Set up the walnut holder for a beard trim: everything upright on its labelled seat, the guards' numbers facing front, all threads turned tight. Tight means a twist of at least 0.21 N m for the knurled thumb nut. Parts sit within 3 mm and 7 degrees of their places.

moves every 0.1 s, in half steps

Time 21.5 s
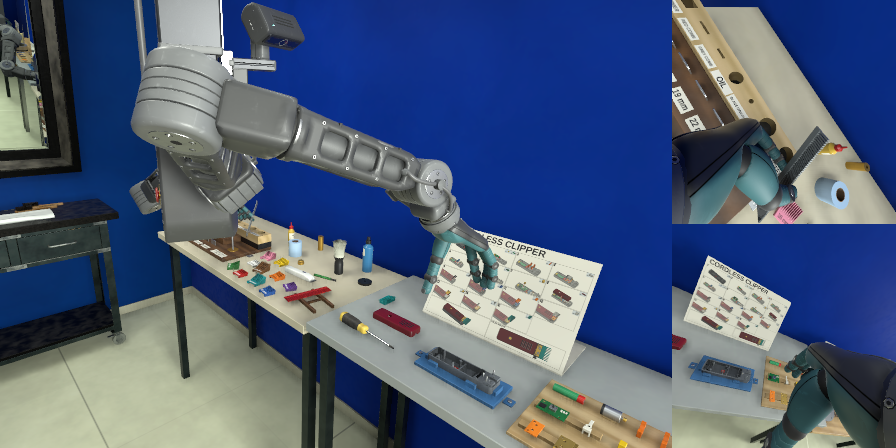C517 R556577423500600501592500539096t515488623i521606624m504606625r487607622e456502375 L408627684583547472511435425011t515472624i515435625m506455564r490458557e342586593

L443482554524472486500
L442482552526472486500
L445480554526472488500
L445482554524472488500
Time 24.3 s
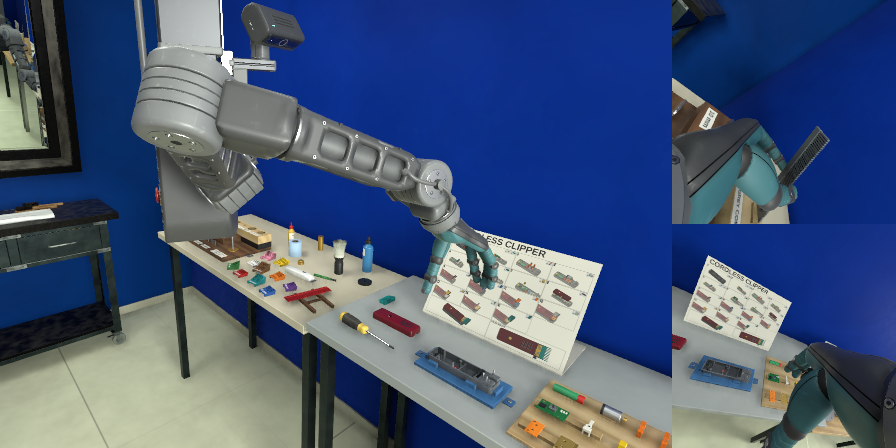C517 R556577423500600501592500539096t515488623i521606624m504606625r487607622e456502375 L361626735577500564563479425011t515472624i515435625m506455564r490458557e373602605

L498510502
L498508498
L495504497
L495504497498500500500
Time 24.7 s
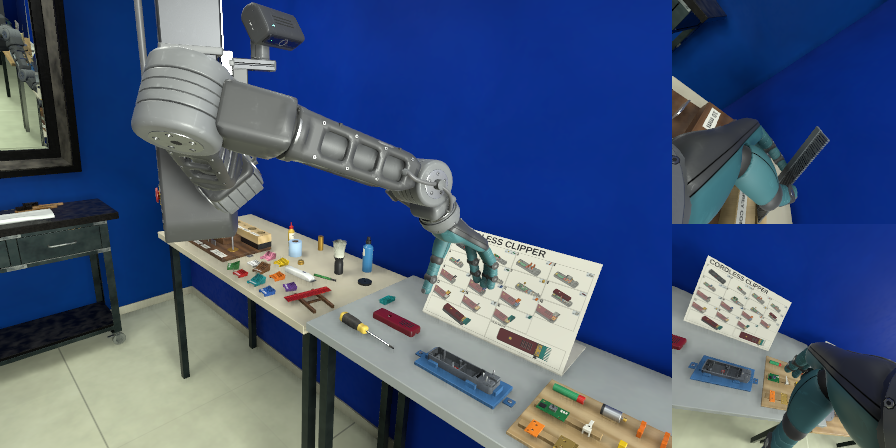C517 R556577423500600501592500539096t515488623i521606624m504606625r487607622e456502375 L360628735576501565564480426011t515472624i515435625m506455564r490458557e373602605

L498502502493500506500
L502498508490500510500
L505494511488500511500
L507496511490500510500
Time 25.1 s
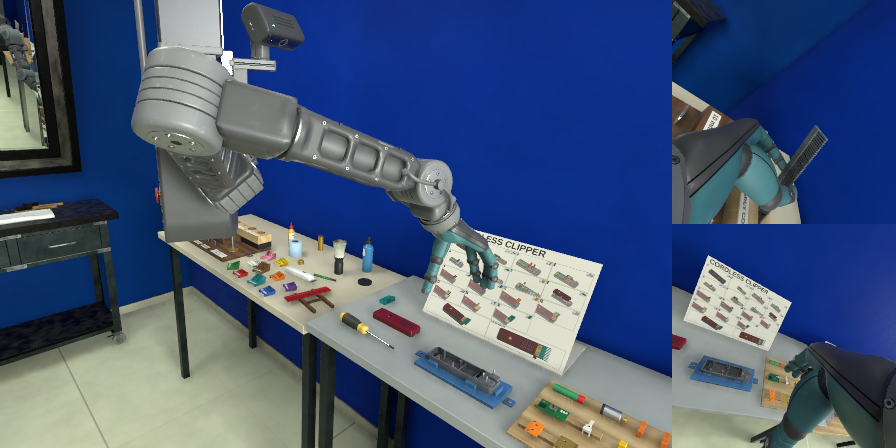C517 R556577423500600501592500539096t515488623i521606624m504606625r487607622e456502375 L361628737576510564565478427011t515472624i515435625m506455564r490458557e370601604

L509498510490500510500
L507498511488500511500e471484498
L506496509489500513500e469482497
L508498506491500512500e473484498
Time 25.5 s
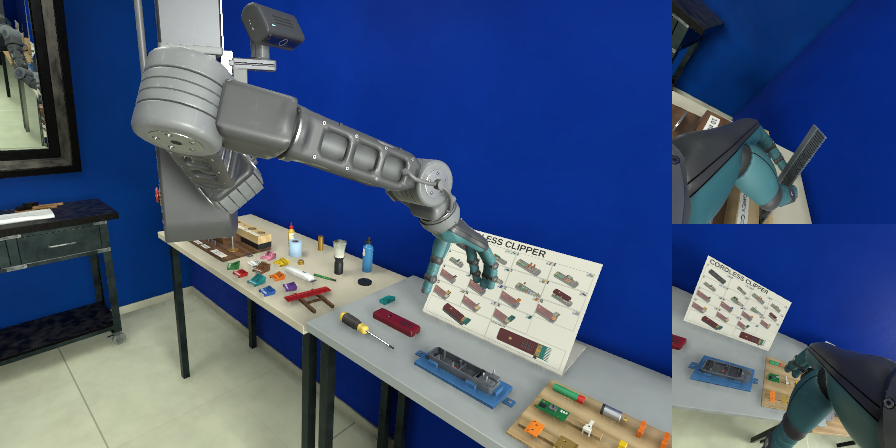C517 R556577423500600501592500539096t515488623i521606624m504606625r487607622e456502375 L362627739574521563567479429011t515472624i515435625m506455564r490458557e365599604

L512500506492500512500
L512500506493500514500
L510500506493498514500
L511500504495498513500
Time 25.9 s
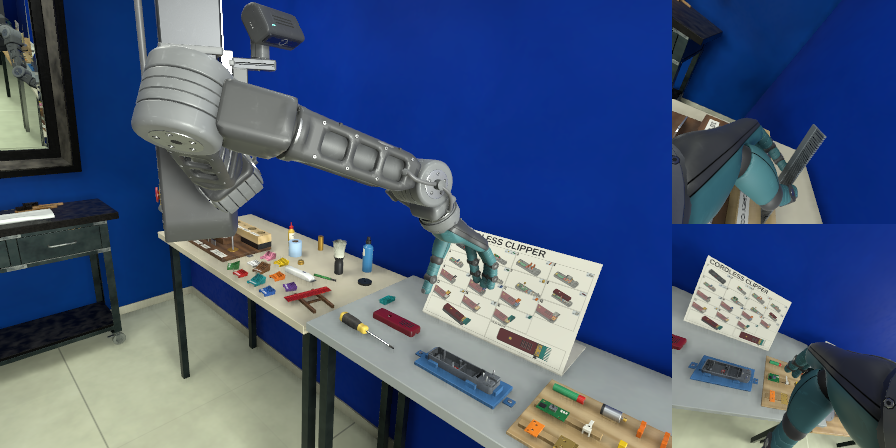C517 R556577423500600501592500539096t515488623i521606624m504606625r487607622e457502375 L364628740572531563569482430011t515472624i515435625m506455564r490458557e360596604

L513502501497500513500
L512504499501500514500
L512504497501500514500
L512504497501498514500
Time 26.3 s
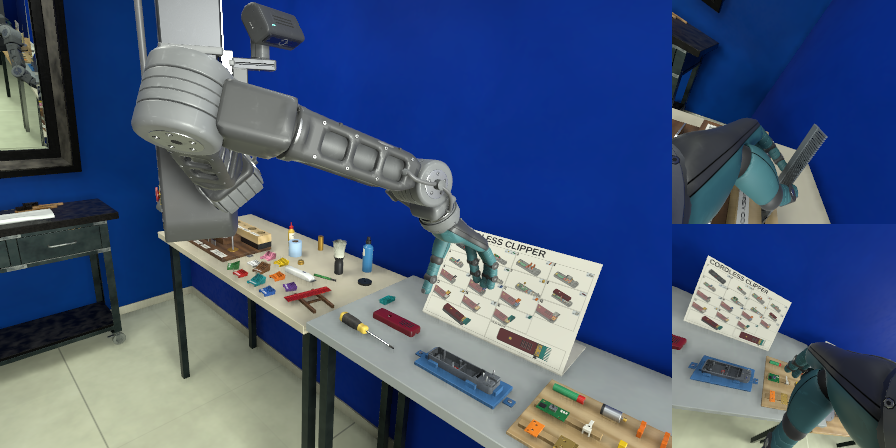C517 R556577423500600501592500539096t515488623i521606624m504606625r487607622e457502375 L366628740568538563571489430011t516472624i515435625m506455564r490458557e359596603

L512504497501500514500e499504494
L514504497505500513500e502508491
L511506495505500513500
L511506493505500511500
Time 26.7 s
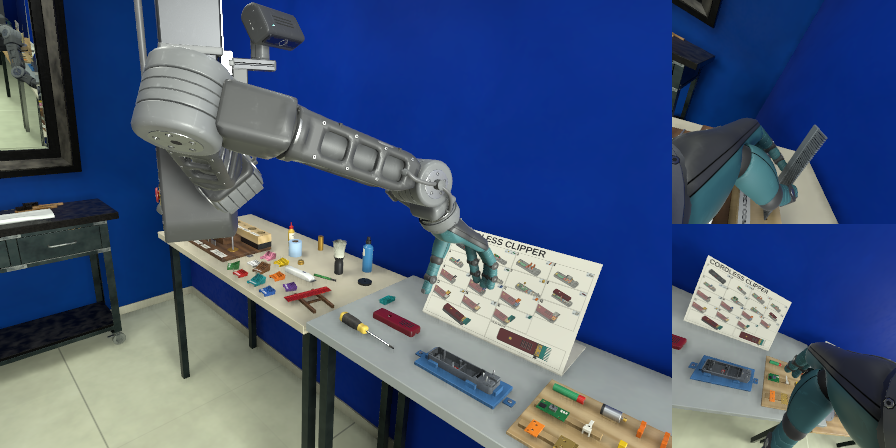C517 R556577423500600501592500539096t515488623i521606624m504606625r487607622e456502375 L369630739564543564572497430011t515472624i515435625m506455564r490458557e360598601

L509504496506502509500
L506504501505506505500e480484502
L500508500500508502500e459460511
L496510501498510500500e458454516
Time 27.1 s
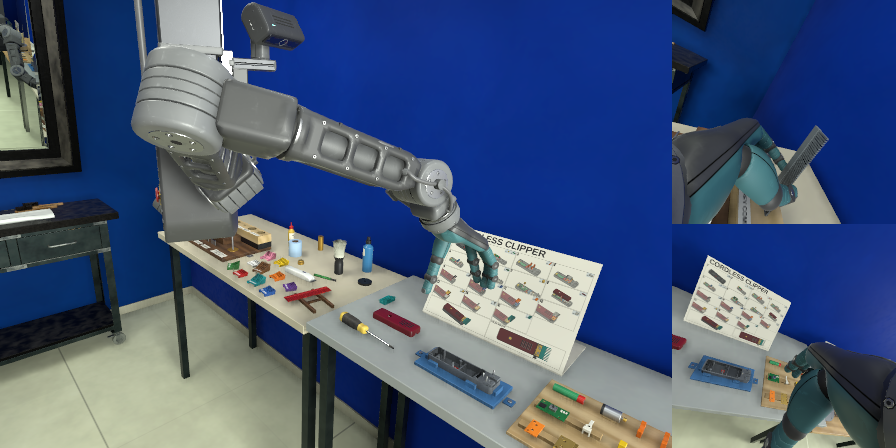C517 R556577423500600501592500539096t515488623i521606624m504606625r487607622e456502375 L370631738565543562569501427011t515472624i515435625m506455564r490458557e357595602

L498512498498510498500e471462515
L498510500500510500500e483474514
L496508501e496488509
L496508501e509504504
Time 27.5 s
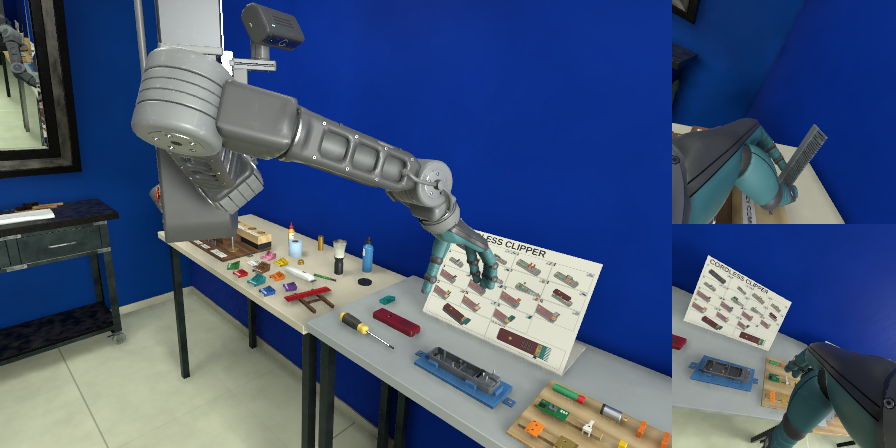C517 R556577423500600501592500539096t515488623i521606624m504606625r487607622e456502375 L369633739568543559565501424011t516472624i515435625m506455564r490458557e353589605

L500512500
L502514500t498491498
L502512500
L500510498
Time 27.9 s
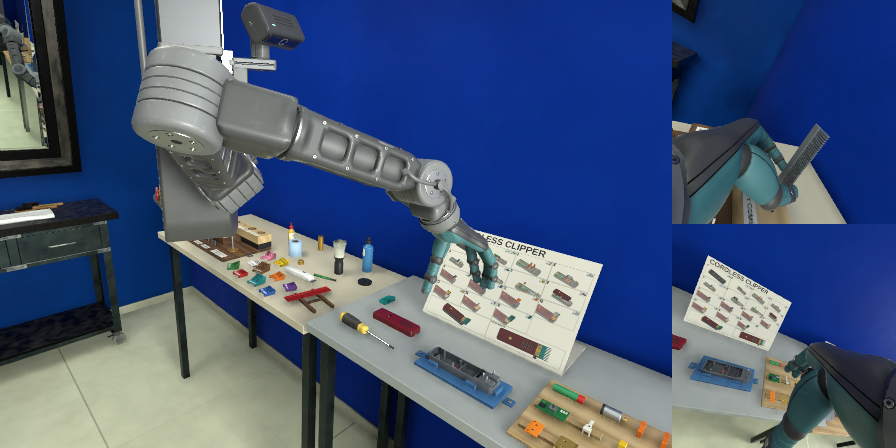C517 R556577423500600501592500539096t515488623i521606624m504606625r487607622e457502375 L370635739568543559565501424011t516472624i515436625m506455564r490458557e356592605

L500500498
L499498496
hold
hold
hold
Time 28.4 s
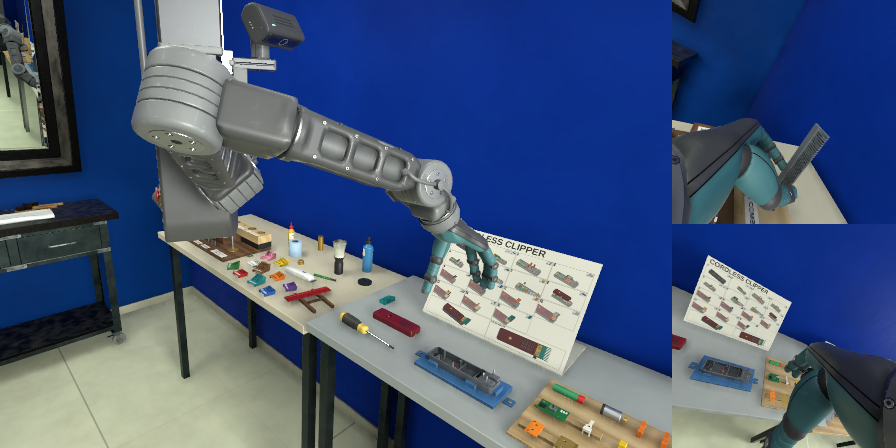C517 R556577423500600501592500539096t515488623i521606624m504606625r487607622e457502375 L370635738568543559565501424011t514472624i515435625m506455564r490458557e355591605

hold
Lt500494499i501506499
Lt500498500i500502500
Lt500501500i500499500
Lt500503500i500497500
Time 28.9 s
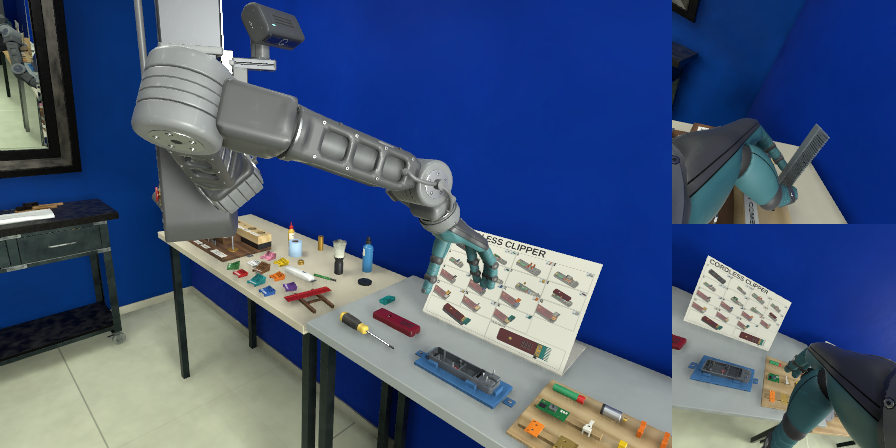C517 R556577423500600501592500539096t515488623i521606624m504606625r487607622e457502375 L370634738568543559565501424014t514473625i515434626m506455564r490458557e355591605

Lt500505500i500495500
Lt500516500i500483500m500502503r500501504
Lt500514500i500486500m500501506r500501505
Lm500501507r500501506
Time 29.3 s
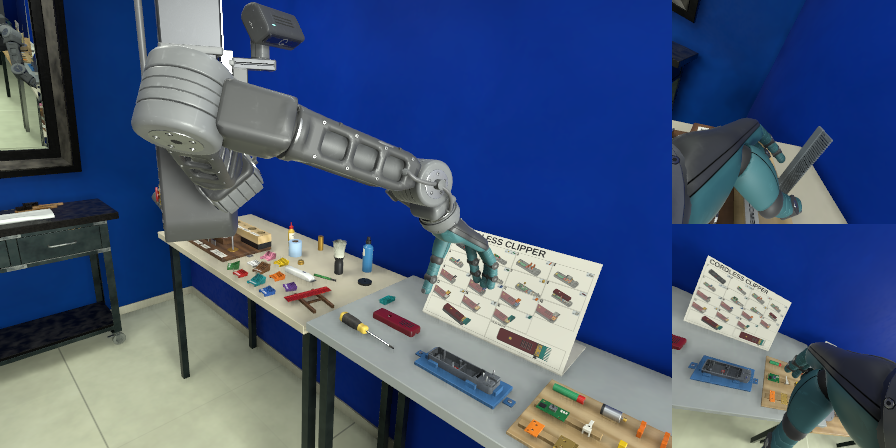C517 R556577423500600501592500539096t515488623i521606624m504606625r487607622e457502375 L370634738568543559565501424035t514488625i515419626m506457569r490459561e355591605

Lt501503500m500500506r500501505
Lm500500504r500501504
hold
hold
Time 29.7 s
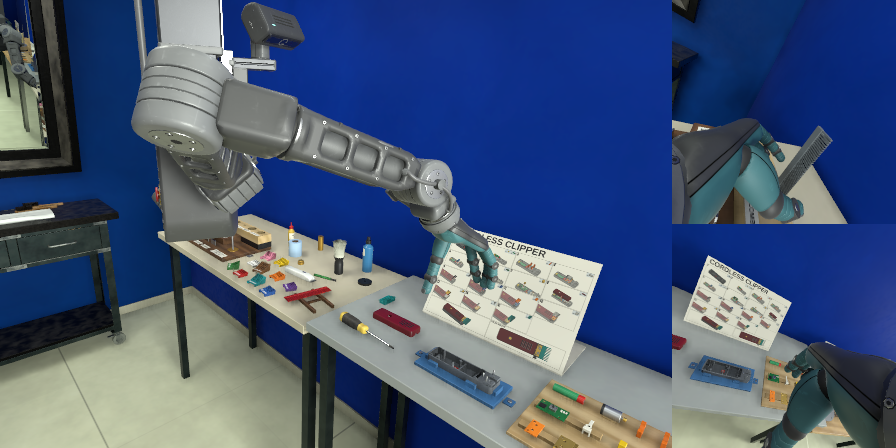C517 R556577423500600501592500539096t515488623i521606624m504606625r487607622e457502375 L370634738568543559565501424037t515489625i515418626m506457574r490460566e355591605

L498498498
L495494495
L489490488m500500501
L481484480
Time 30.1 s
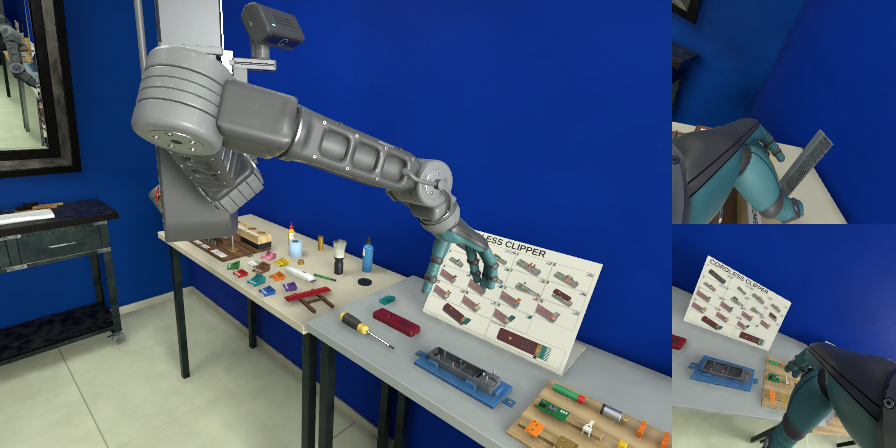C517 R556577423500600501592500539096t515488623i521606624m504606625r487607622e457502375 L368633737568543559565501424037t515489625i515418626m506457574r490460566e353590604

L473474473
L475458471
L486446474500502500500
L500442484500506500500e457454483
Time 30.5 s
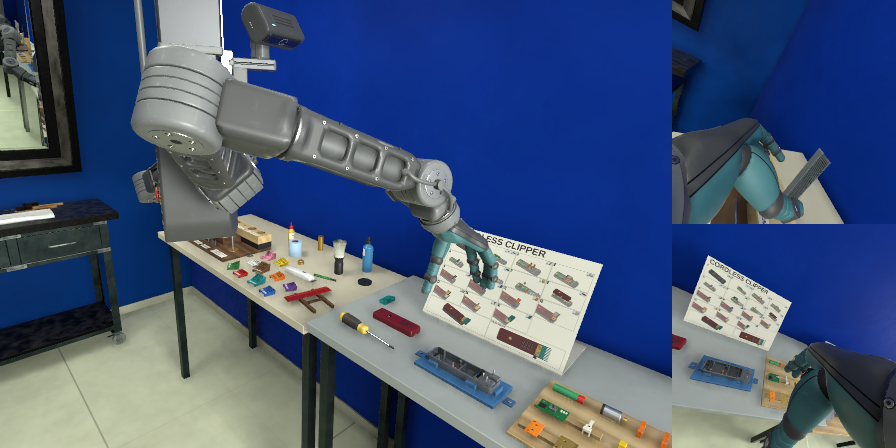C517 R556577423500600501592500539096t515488623i521606624m504606625r487607622e457502375 L364624731569544558564502423037t515489625i515418626m506457574r490460566e340578600

L510442490498506498500e487506472
L514444489498504498500e502528471
L518436488498508500500e502524475
L527424486498514502500e500514482
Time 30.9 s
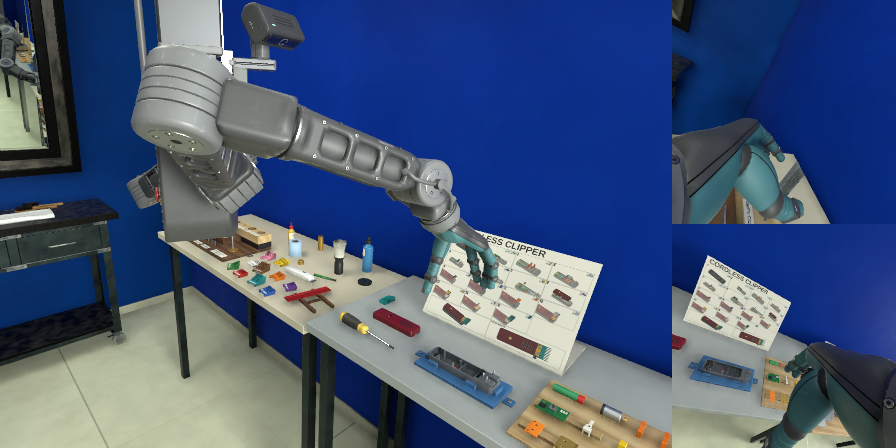C517 R556577423500600501592500539096t515488623i521606624m504606625r487607622e457502375 L367611729572545554560500420037t515489625i515418626m506457575r490460566e339581594

L542430478498520502500e500514484
L556454469497528503500e499506488
L569484462495534503500
L577500458495538505500
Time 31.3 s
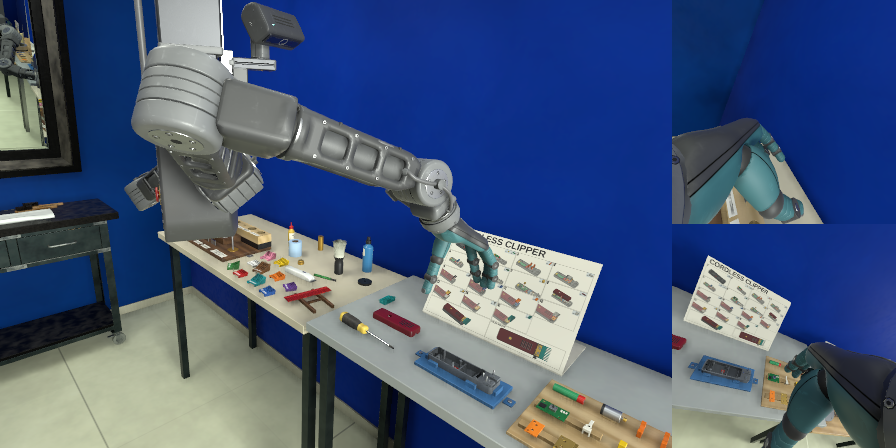C517 R556577423500600501592500539096t515488623i521606624m504606625r487607622e457502375 L379603722579548537543500410037t515489625i515418626m506457575r490460566e339582592

L582512457495538505500
L582516455495538503500
L582516455495538503500
L582516455495540505500
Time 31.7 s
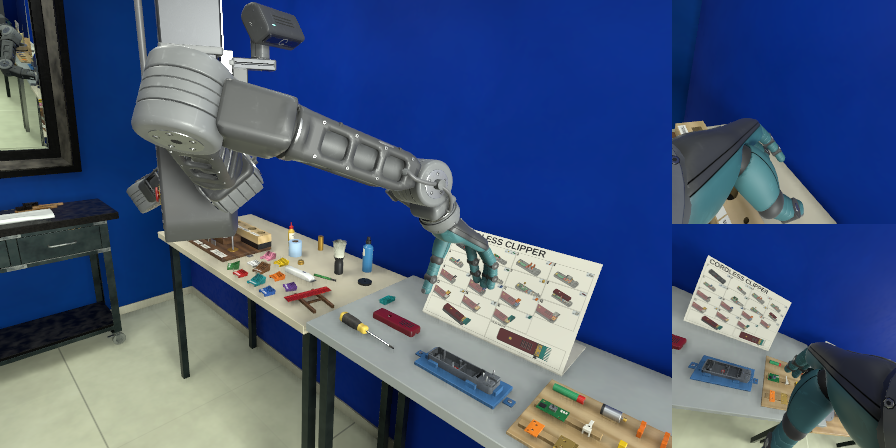C517 R556577423500600501592500539096t515488623i521606624m504606625r487607622e457502375 L396607711584552513517497401037t515489625i515418626m506457575r490460566e340584592

L582516457495540505500e510500518
L580516457495538505500
L580516457493538506500
L582516457493538506500
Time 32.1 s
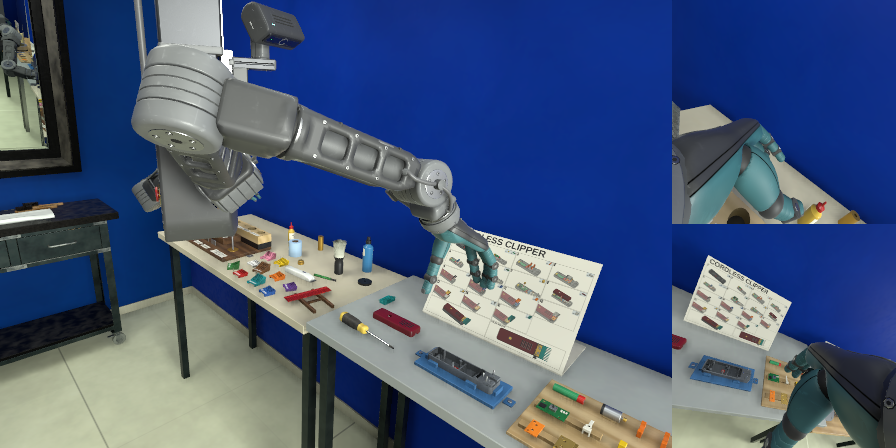C517 R556577423500600501592500539096t515488623i521606624m504606625r487607622e457502375 L413610701582556488489493401037t515489625i515418626m506457575r490460566e342584596

L584516456495540505500
L584516456495538503500
L584516456495538503500e521494540
L582516457497538505500
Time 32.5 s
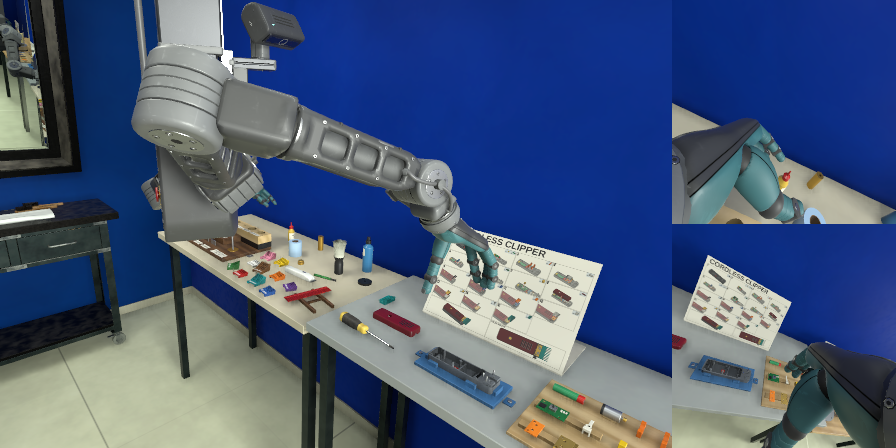C517 R556577423500600501592500539096t515488623i521606624m504606625r487607622e457502375 L431614691574557464463490408037t515489625i515418626m506457575r490460566e347584603

L580516457499538504500
L582516457502538502500
L582516457506538501500
L580516457508538500500
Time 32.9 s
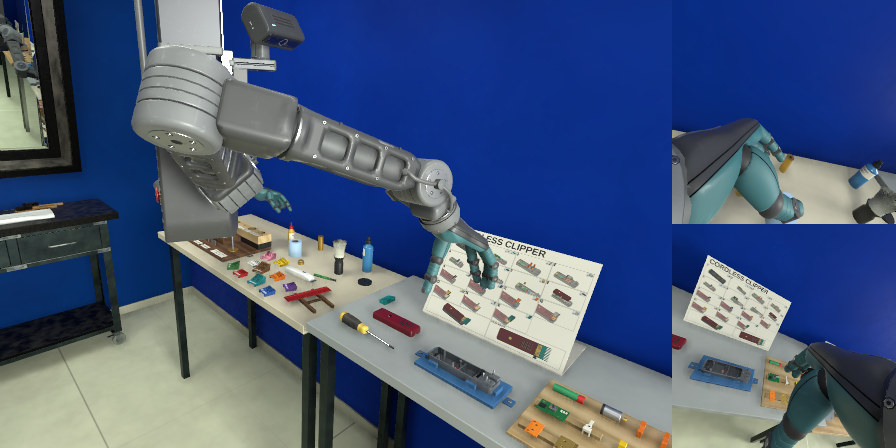C517 R556577423500600501592500539096t515488623i521606624m504606625r487607622e457502375 L447617681560560447439491421037t515489625i515418626m506457575r490460566e354585610

L580516457508538500500
L580516457508538500500e546496539
L580516457508538500500e548494538
L580516455508538500500
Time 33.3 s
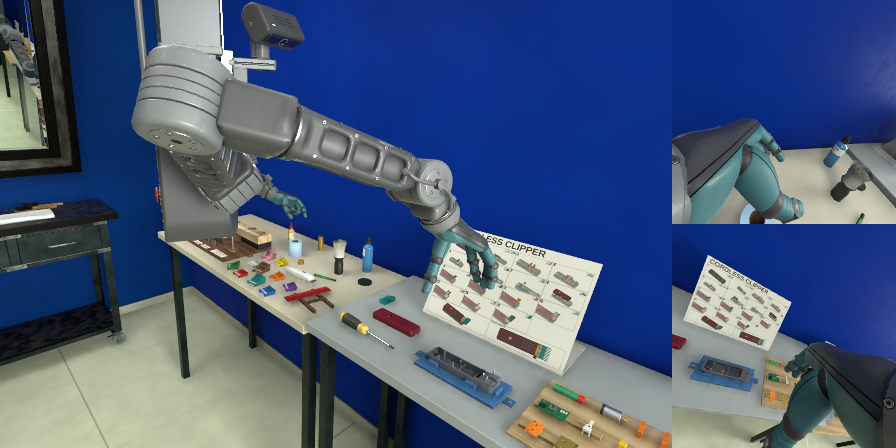C517 R556577423500600501592500539096t515488623i521606624m504606625r487607622e457502375 L463621671544563436420495440037t515489625i515418626m506457575r490460566e364584618

L580516455508536500500
L582516455508536498500
L582516455508538498500
L582516455508538500500
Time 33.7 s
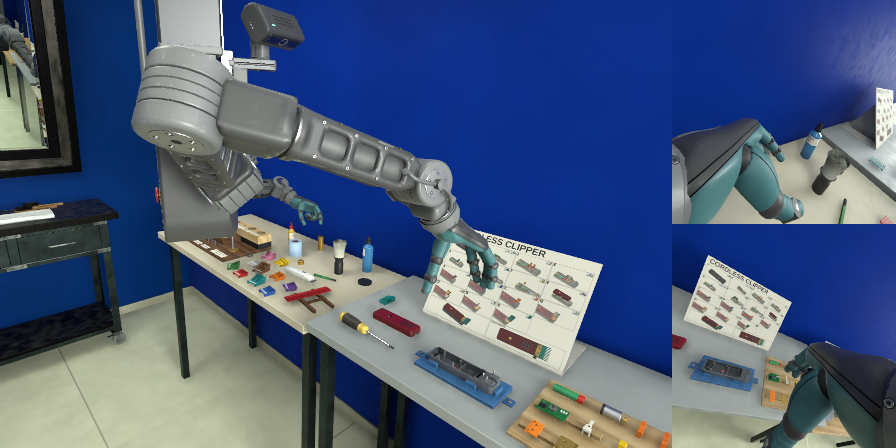C517 R556577423500600501592500539096t515488623i521606624m504606625r487607622e457502375 L478624662528566431408498461037t515489625i515418626m506457575r490460566e378586625

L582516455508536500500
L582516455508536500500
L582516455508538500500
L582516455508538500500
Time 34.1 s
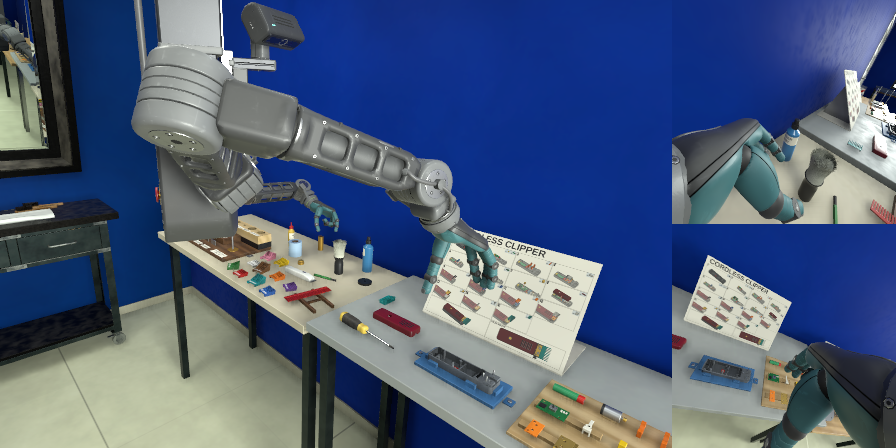C517 R556577423500600501592500539096t515488623i521606624m504606625r487607622e457502375 L496628651507571430400500490037t515489625i515418626m506457575r490460566e398588627

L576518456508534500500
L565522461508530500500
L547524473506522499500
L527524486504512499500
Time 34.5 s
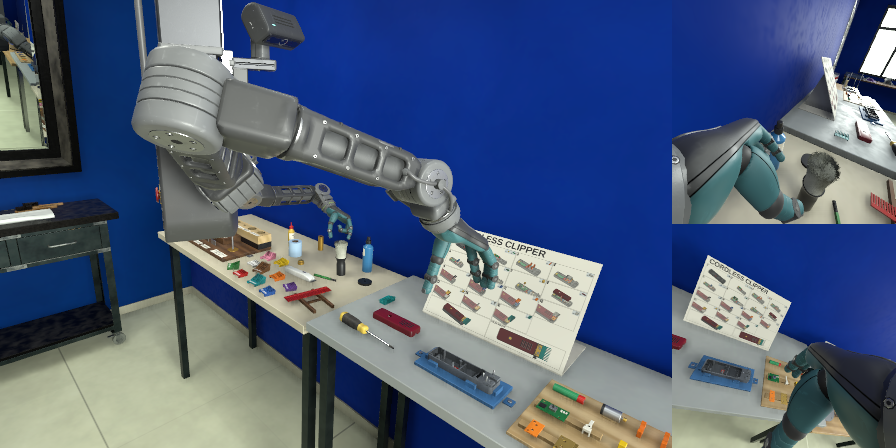C517 R556577423500600501592500539096t515488623i521606624m504606625r487607622e457502375 L508633644494574433400500510037t515489625i515418626m506457575r490460566e417587625

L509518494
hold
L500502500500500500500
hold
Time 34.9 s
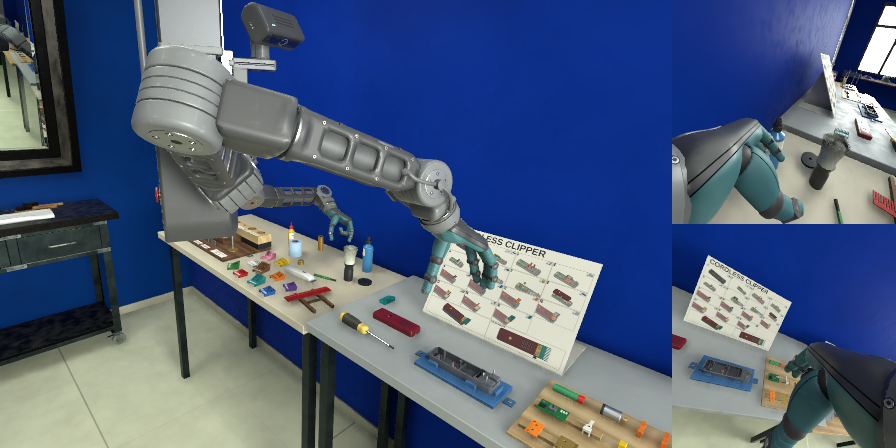C517 R556577423500600501592500539096t515488623i521606624m504606625r487607622e457502375 L508634644493574434401500511037t515489625i515418626m506457575r490460566e420587625

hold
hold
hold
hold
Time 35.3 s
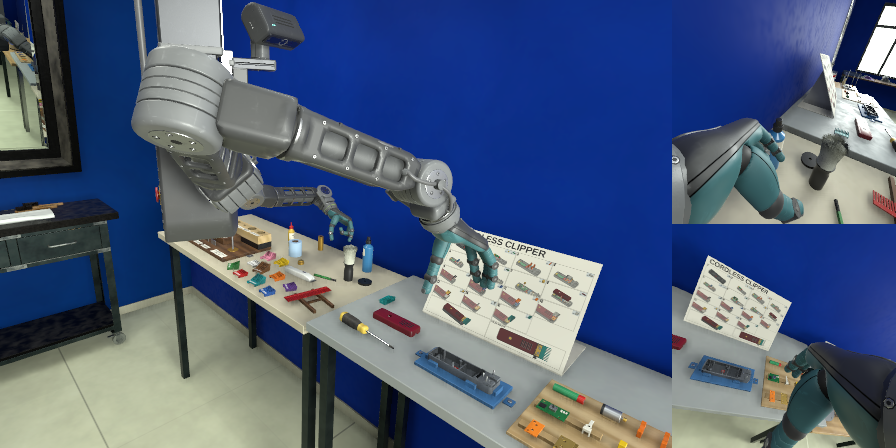C517 R556577423500600501592500539096t515488623i521606624m504606625r487607622e457502375 L508634644493574434401500511037t515489625i515418626m506457575r490460566e420587625

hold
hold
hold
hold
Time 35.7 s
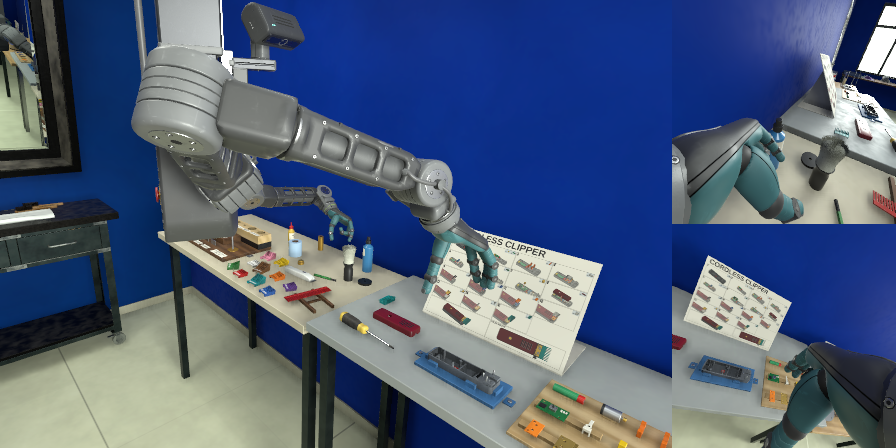C517 R556577423500600501592500539096t515488623i521606624m504606625r487607622e457502375 L508634644493574434401500511037t515489625i515418626m506457575r490460566e420587625

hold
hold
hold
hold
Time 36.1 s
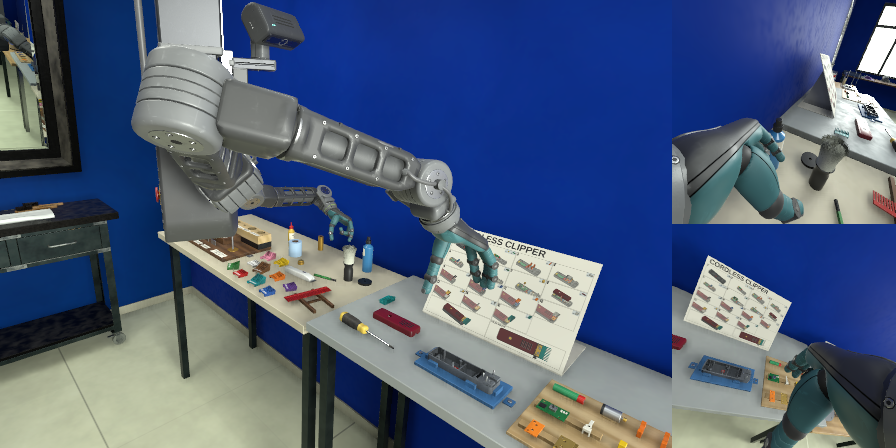C517 R556577423500600501592500539096t515488623i521606624m504606625r487607622e457502375 L508634644493574434401500511037t515489625i515418626m506457575r490460566e420587625

hold
hold
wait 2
L501498496498496500500
L503496487496490499500
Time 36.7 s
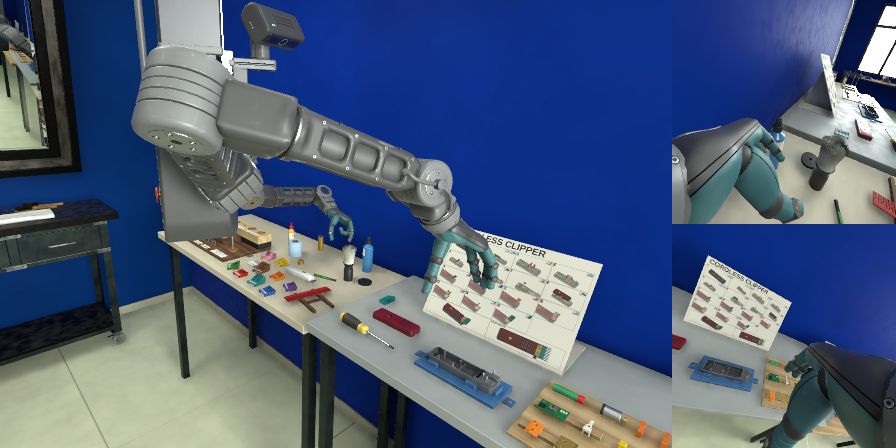C517 R556577423500600501592500539096t515488623i521606624m504606625r487607622e456502375 L508634643494574433400500510037t515489625i515418626m506457575r490460566e419587625

L507494476492482500500
L509494467487474499500
L512496462485470497500
L509502459483470498500e445526482
